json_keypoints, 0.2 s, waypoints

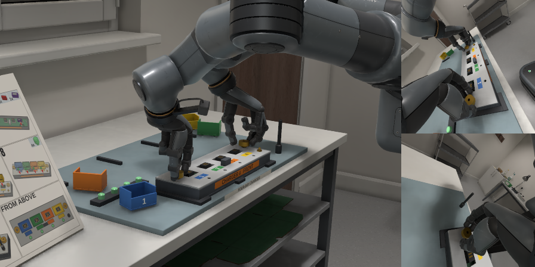R 482 -86 66, -1 1 -100, -70 -71 0, 27, tips 16 26 123, 25 69 125, 6 69 125, -13 40 66. L 489 201 65, -1 0 -100, -27 96 0, 27, tips 17 -25 124, 25 -68 125, 6 -68 125, -13 -40 66. Base. Camera -139 1297 476, 45 -85 -26, -88 -48 4
{"right": {"points": [482.5, -86.2, 186.2, 498.2, -68.9, 66.2, 465.4, -102.2, 66.2], "thumb": [16.3, 25.5, 123.4], "index": [25.5, 68.6, 124.9], "middle": [5.6, 69.0, 124.9], "ring": [-13.1, 39.8, 65.9]}, "left": {"points": [490.1, 200.7, 185.3, 483.2, 223.5, 65.4, 495.6, 178.5, 65.2], "thumb": [16.5, -25.2, 123.7], "index": [25.5, -68.4, 124.6], "middle": [5.6, -68.4, 124.8], "ring": [-13.1, -40.1, 66.3]}, "base": [0.0, 0.0, 0.000]}

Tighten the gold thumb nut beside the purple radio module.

{"right": {"points": [483.0, -87.0, 185.5, 497.0, -73.7, 65.5, 468.2, -99.2, 65.5], "thumb": [17.3, 30.5, 123.4], "index": [24.5, 62.6, 124.9], "middle": [5.6, 67.7, 124.8], "ring": [-13.2, 39.8, 66.0]}, "left": {"points": [490.3, 200.4, 185.1, 486.3, 218.3, 65.2, 493.2, 183.3, 65.1], "thumb": [16.5, -30.2, 123.7], "index": [25.5, -63.4, 124.6], "middle": [5.6, -62.4, 124.8], "ring": [-13.2, -40.1, 66.5]}}
